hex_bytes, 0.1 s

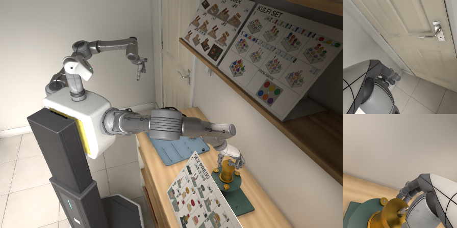R 288 884 786, -1 100 -2, 100 1 -7, 69, tips 12 8 134, 26 93 136, 7 93 136, -11 43 71. L -210 764 1517, 0 100 0, -16 0 -99, 104, tips 9 10 133, 25 -112 135, 6 -113 135, -11 -113 131. Base. Camera 1083, 0 59 81, 100 -1 0

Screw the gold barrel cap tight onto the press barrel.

7F88048008037FE7D6557800800800800800800800800800800800800800800800800800800000800800800800800800800800800800800800800800800
